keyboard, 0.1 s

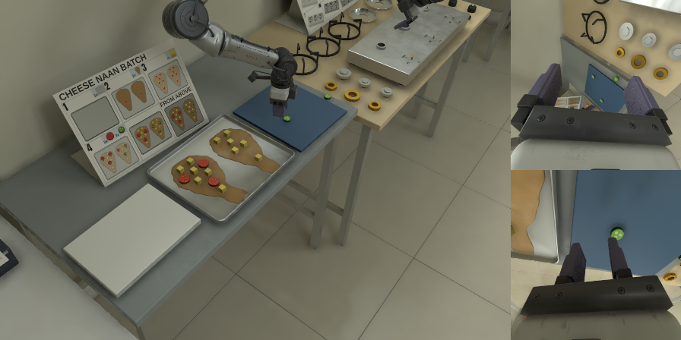R 88 977 1208, 0 100 0, 26 0 97, 36. L 462 774 1474, -54 71 46, 54 71 -46, 94. Base. Camera 1065, 0 72 69, 100 -1 0

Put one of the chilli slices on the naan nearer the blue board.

R> d7 w9 q2
